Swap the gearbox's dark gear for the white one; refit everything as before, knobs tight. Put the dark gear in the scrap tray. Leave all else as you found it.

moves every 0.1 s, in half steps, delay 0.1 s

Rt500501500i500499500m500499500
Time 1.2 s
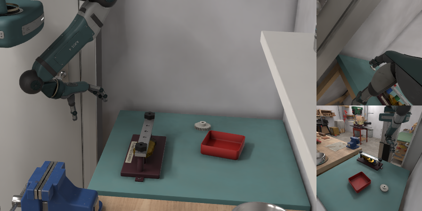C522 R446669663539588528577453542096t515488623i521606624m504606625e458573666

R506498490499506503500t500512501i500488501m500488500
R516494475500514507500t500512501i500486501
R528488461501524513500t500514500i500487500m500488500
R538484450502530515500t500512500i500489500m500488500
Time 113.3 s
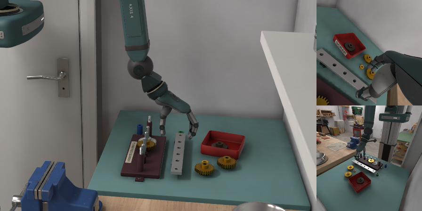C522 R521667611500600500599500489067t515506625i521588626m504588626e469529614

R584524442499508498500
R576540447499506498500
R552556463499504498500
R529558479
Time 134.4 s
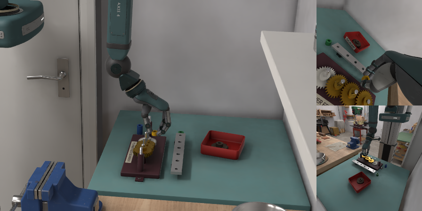C522 R500667616500600500600500491011t516531624i522556626m504557625e468526615

R467502503
R489502502
hold
R500500500
hold
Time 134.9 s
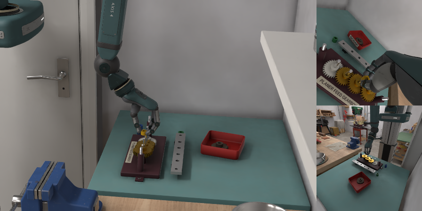C522 R494667617500600500600500491011t516531624i522556626m504557625e468526615

R502510499
R504522500
R503524501
R503518501
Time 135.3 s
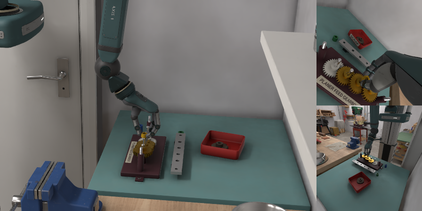C522 R495670617500600500600500491011t516531624i522556626m504557625e469528615

R500510500
hold
hold
hold
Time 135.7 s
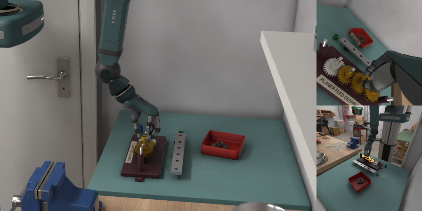C522 R495672617500600500600500491011t516531624i522556626m504557625e469531615

R500514500
R500524500
R500518500
R500506500
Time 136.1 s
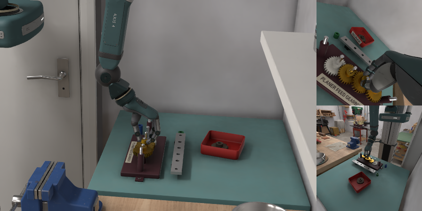C522 R495675617500600500600500491011t516531624i522556626m504557625e470533615

hold
hold
Rt501507499i499496499m500497499
Rt500501500i500499500m500499500
Rt500498500i500502500m500502500
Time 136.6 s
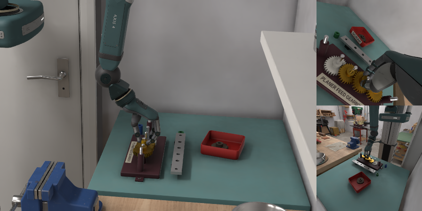C522 R495675617500600500600500491012t516530625i521557626m504557626e470534615

Rt500496500i500504500m500504500
Rt500490499i500514499m500513499
Rt500492499i500514499
Rt500498500i500508500m500508500
